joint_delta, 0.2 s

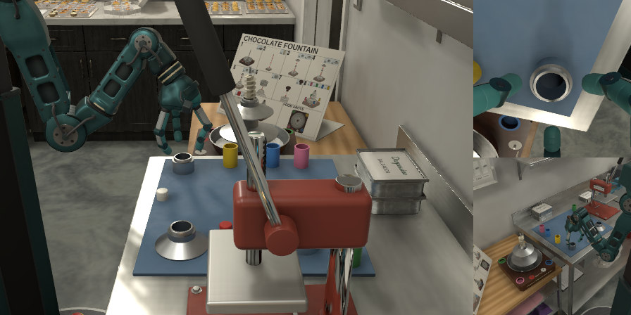R joints -36 5 136 -17 -104 -163, 357 163 960, 0 0 -100, -99 -16 0, 66, tips 0 -42 153, 36 21 153, -36 21 153. Torso joints 710. Base. Camera 916 -832 1458, -35 83 -43, 92 39 0

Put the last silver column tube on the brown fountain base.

R498483476496534514501t500500500i500500500m500500500 B500500500
